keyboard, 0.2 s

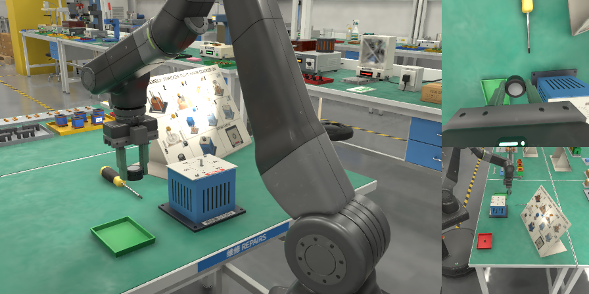R -195 363 885, 0 100 0, 77 0 64, 41. Base. Camera 469, 0 32 95, 100 -1 0

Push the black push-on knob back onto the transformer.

> d27 r33 w3 x10
